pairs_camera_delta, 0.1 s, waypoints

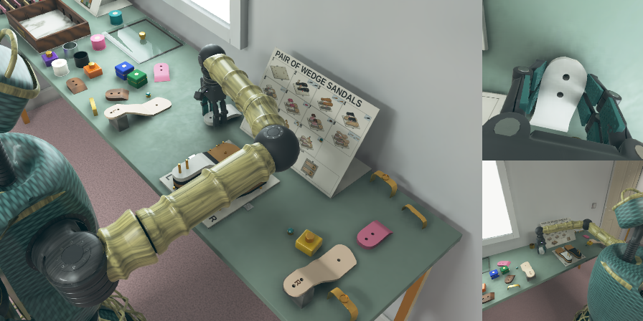R -92 -156 1739, -1 71 70, -56 -58 59, 57. Base. Camera 1138, 0 -71 -70

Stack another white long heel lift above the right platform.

position x=-1 y=-12 z=-17 rotation rx=+0.0 ry=+0.1 rz=-0.5 grip=-11 | base forward=+0 left=+0 turn_left=+0.0
